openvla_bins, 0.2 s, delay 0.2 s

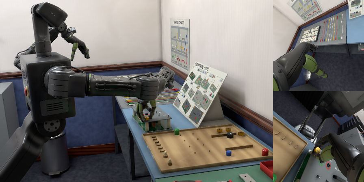R 49 124 1498, 3 96 28, -96 11 -26, 18, tips 15 29 124, 24 61 125, 6 63 125, -10 43 56, -22 42 51. L -338 -198 1878, 4 97 24, -70 20 -68, 96, tips 15 12 123, 21 -106 124, 4 -106 125, -13 -107 122, -28 -104 102. Base. Camera 579, -5 -97 -25

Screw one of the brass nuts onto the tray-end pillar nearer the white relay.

128 129 128 130 190 147 7 128 128 128 128 127 128 128 127 129 128 128 128 128 128 128 128 128 128 128 128 128 255 128 128 128 128 128 128 128 128 128 128 128 128 128 128 128 128 128 128
